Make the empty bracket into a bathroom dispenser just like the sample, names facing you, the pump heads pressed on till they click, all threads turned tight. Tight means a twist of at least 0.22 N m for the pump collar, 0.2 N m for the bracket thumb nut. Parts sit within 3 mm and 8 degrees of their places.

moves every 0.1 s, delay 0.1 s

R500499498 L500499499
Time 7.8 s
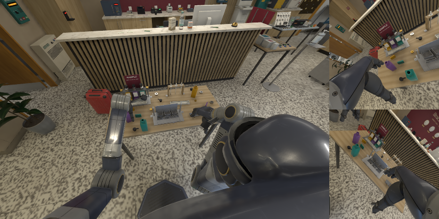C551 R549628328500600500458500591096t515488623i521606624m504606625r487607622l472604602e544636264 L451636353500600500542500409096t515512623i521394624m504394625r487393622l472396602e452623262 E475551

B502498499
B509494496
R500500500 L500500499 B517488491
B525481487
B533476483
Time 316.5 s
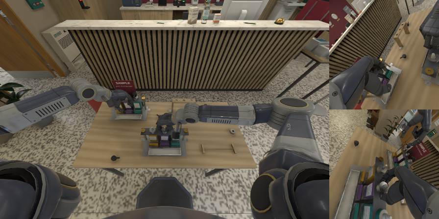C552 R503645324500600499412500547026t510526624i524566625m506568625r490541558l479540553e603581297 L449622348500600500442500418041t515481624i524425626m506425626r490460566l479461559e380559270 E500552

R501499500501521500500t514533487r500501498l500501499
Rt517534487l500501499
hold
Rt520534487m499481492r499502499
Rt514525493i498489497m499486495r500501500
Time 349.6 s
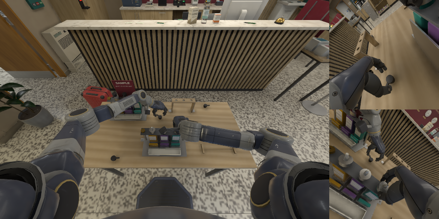C552 R521644324498600500515500599027t515525624i523568625m505568625r490543556l478542551e591608289 L495669368500600500403500475048t515485624i524422626m507422626r490460566l479461559e425594306 E500552

R501500497500520498500
Rt502522494i499489497m501489496
Rt502518495i499491498m501490497
hold
R500499499
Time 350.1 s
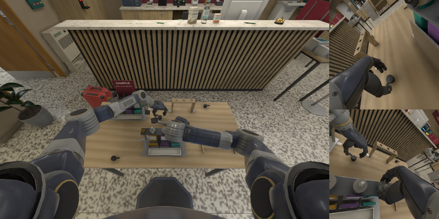C552 R521645323500600500543500590028t516525624i524568625m506568626r490543556l478542551e585610290 L495669368500600500403500475048t515485624i524422626m507422626r490460566l479461559e425594306 E500552

Rt501513497i499493498m500493497
R500499499500499500500t500504499i500498499m500498499
R500499499500492500500t500499500i500501500m500501500
R500499499500471500500t500498500i500502500m500502500
R500499499500452500500t500497500i500503500m500503500e552469488
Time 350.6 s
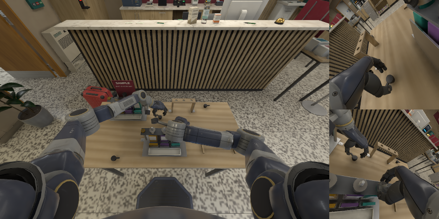C552 R521644324500600500532500595031t516524624i524569625m506569626r490543556l478542551e592607289 L495669368500600500403500475048t515485624i524422626m507422626r490460566l479461559e425594306 E500552

R501499498500443500500t499497500i500503500m500503500
R501500498500442500500i500502500e552449485
R500500498500447501500r500499502l500499501
R500499498499453501500r500498504
R500499499499460501500r500499503l501497503e510437513
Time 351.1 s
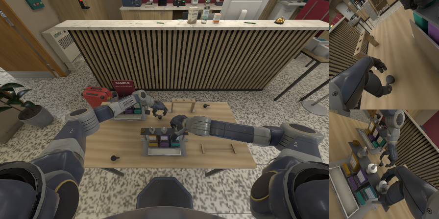C552 R521645323501600500436501577037t516520625i524572625m506573626r490542557l478541552e614580285 L495669368500600500403500475048t515485624i524422626m507422626r490460566l479461559e424594306 E500552

R499498500500468502500
R499498500500473501500m500500499r500500502l501499502
R500499500501475501500t500501500l500500501
R500499501501475501500i499500500r500500502l500500502e498510501
R500500500500471500500r500500502
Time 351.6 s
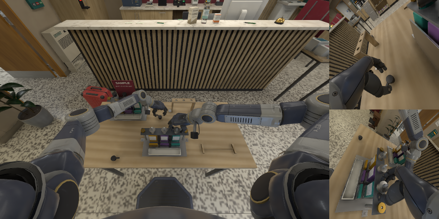C552 R521644324501600500405500530037t516521625i524572625m506573625r490541561l479539555e613563291 L495669368500600500403500475048t515485624i524422626m507422626r490460566l479461559e425594306 E500552

R500499498500466500500r500500502
R499499498500463501500r500500502l501500502
R499500499500456500500r500500502e477517520
R499500499500448499500
R499499499500443500500r500499501l500500501e456503535
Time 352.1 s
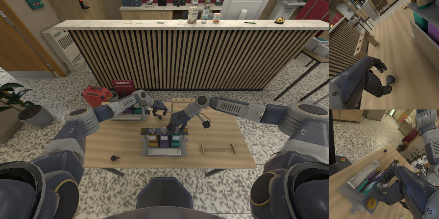C552 R521644324500600500409500459036t516521625i523572625m506573625r490541564l479538557e603575298 L495669368500600500403500475048t515485624i524422626m507422626r490460566l479461559e424594306 E500552

R499500499500441500500r500499501l500500501
R499500499501441499500m500499500r500499501e448493531
R500500499501442499500r500500501l500501501
R501499500501459499500t499500500r500500501e462492517
R500499499500483499500
